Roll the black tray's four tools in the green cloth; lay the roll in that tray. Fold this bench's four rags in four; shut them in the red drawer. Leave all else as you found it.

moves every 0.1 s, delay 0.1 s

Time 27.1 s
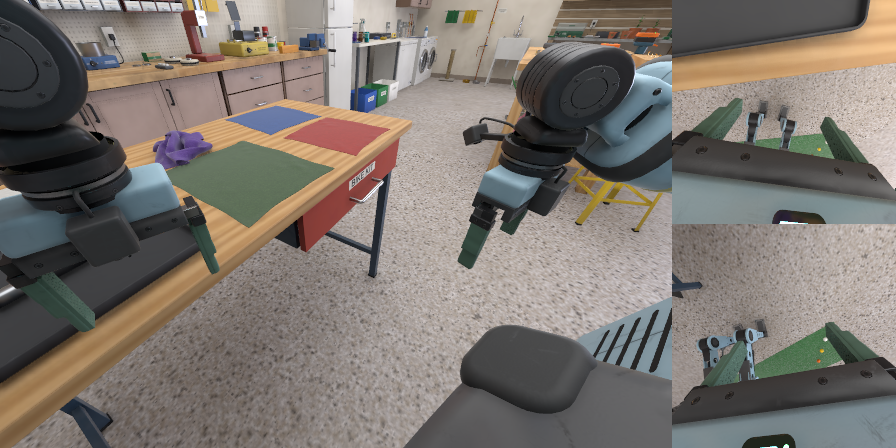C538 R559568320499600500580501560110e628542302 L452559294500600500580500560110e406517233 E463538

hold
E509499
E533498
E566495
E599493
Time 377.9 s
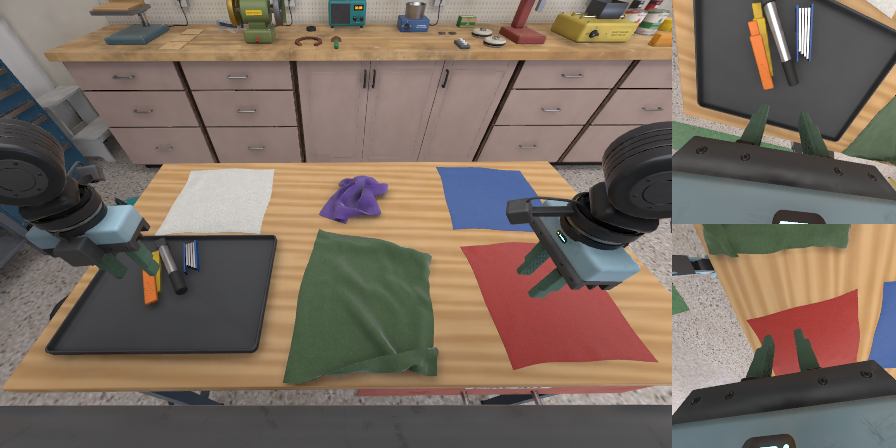C548 R576593299500600500501500600029e639552255 L416596308500600500599500515042e362550254 E500549

L482516512500486500500
L483517512501486500500
L484517512501487500500
L486516511500488500500
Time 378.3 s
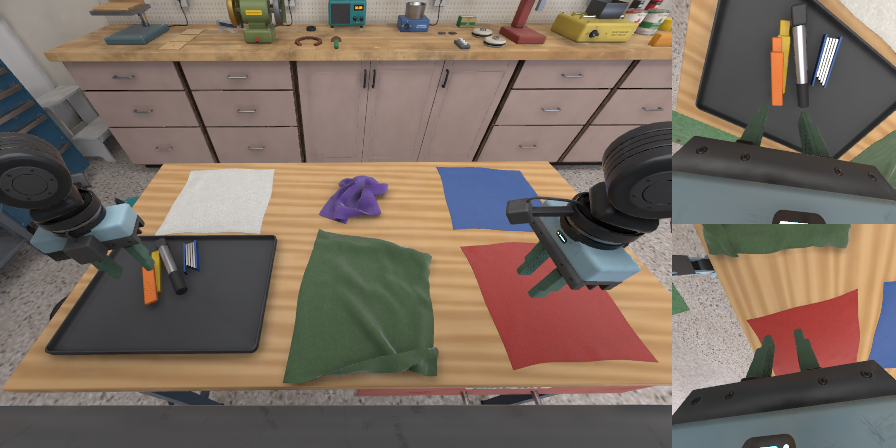C548 R576593299500600500501500600029e639552255 L408604313500600500593500537042e361552252 E500549

L489513509500490500500
L492509507500493500500
L496505504
hold
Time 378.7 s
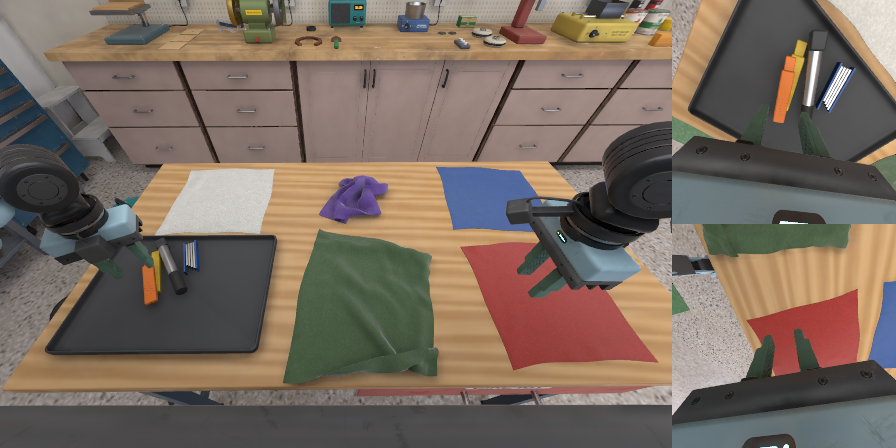C548 R576593299500600500501500600029e639552255 L404608316500600500588500547042e361553252 E500549

hold
hold
L500503500
L500507500500500500497
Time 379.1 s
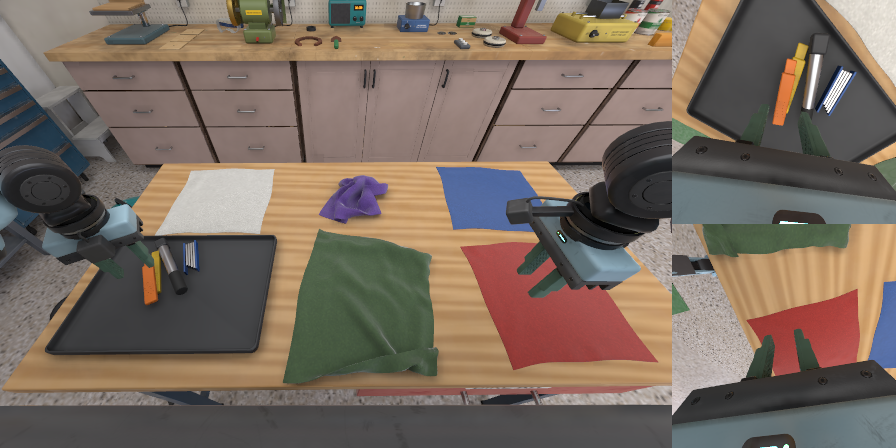C548 R576593299500600500501500600029e639552255 L404609316500600500588500547042e361553252 E500549

L500512500
L500515500500501500500
L500517500
L500517500
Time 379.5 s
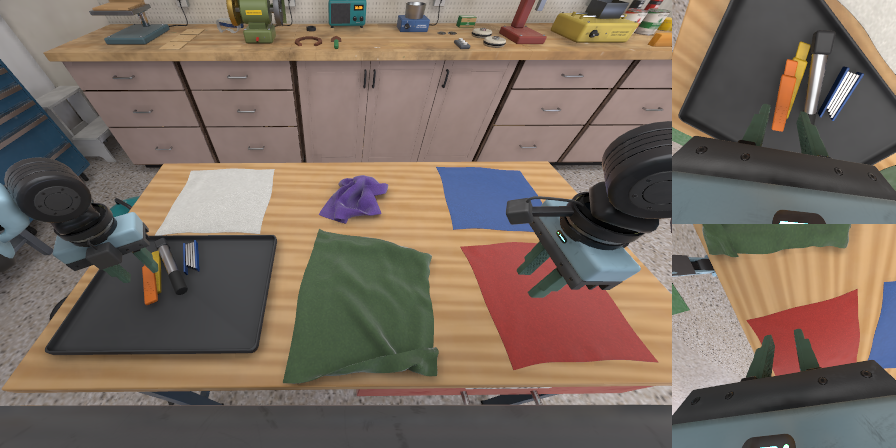C548 R576593299500600500501500600029e639552255 L404615317500600500589500546039e362555252 E500549

L500516500
L500515500500501501500
L500512500
L501508500
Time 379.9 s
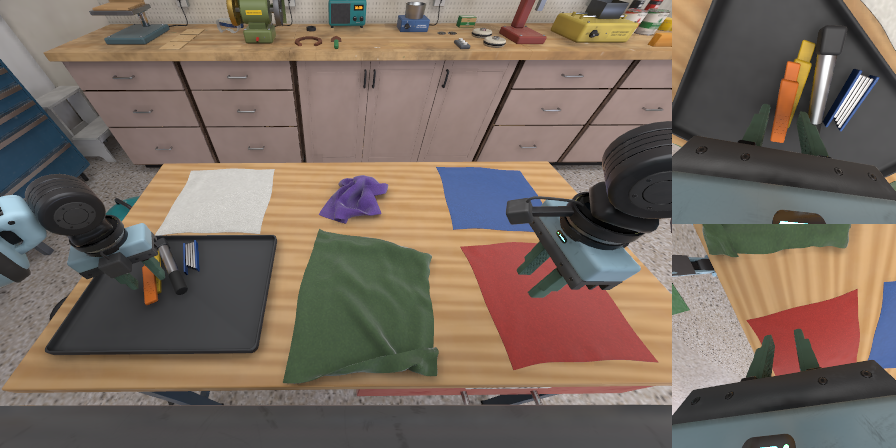C548 R576593299500600500501500600029e639552255 L404621317499600500589501546039e362557253 E500549

L501504500
hold
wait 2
L500501500
L500502500
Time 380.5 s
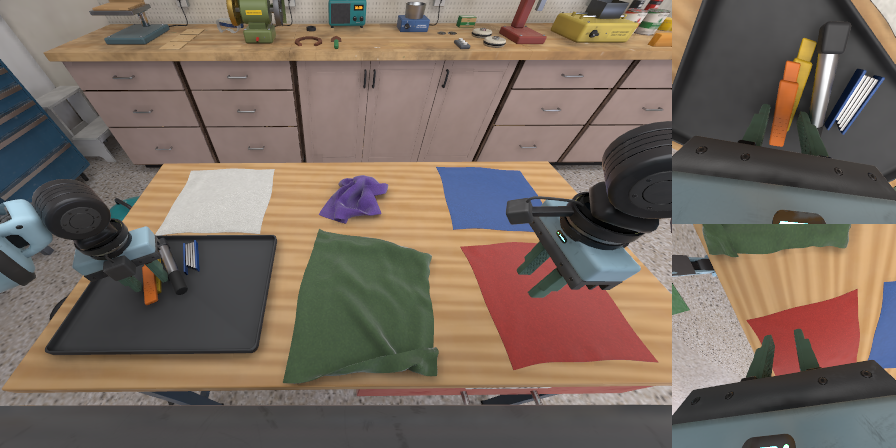C548 R576593299500600500501500600029e639552255 L404622317499600500589501546039e362558253 E500549

L500503500
L500503500
L500503500
L500503500
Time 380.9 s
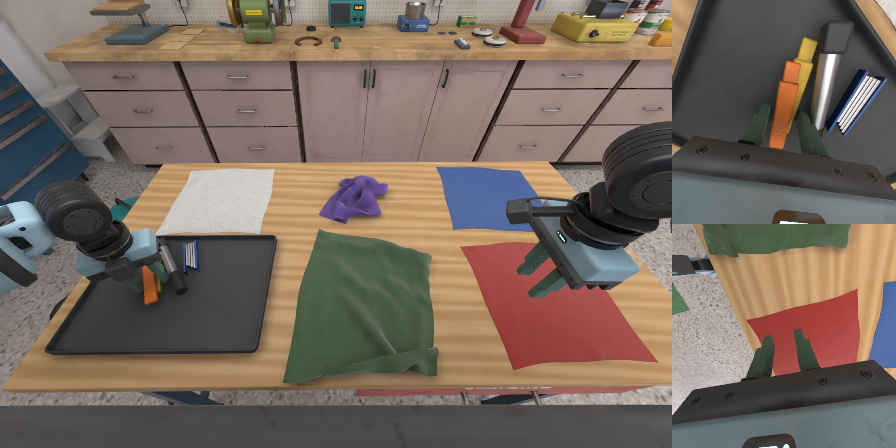C548 R576593299500600500501500600029e639552255 L404623317499600500589501546039e362558253 E500549

L500503500
L500503500
hold
L500500500
hold
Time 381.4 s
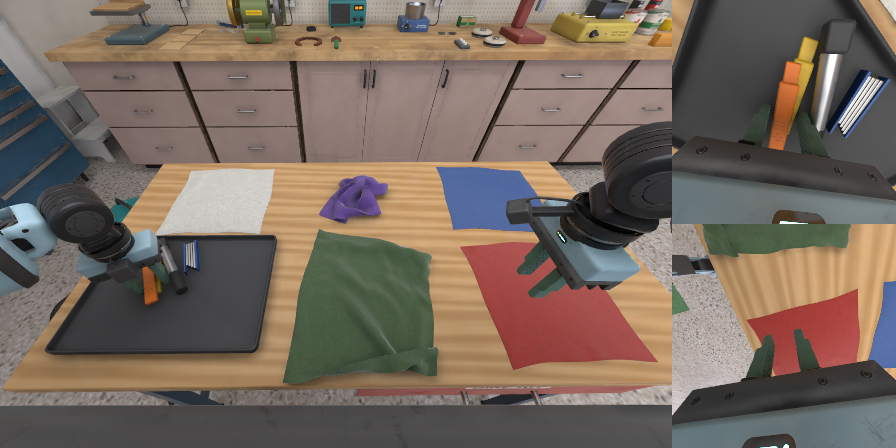C548 R576593299500600500501500600029e639552255 L404624317499600500589501546039e362558253 E500549

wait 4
L500500500500500500461
hold
hold
hold
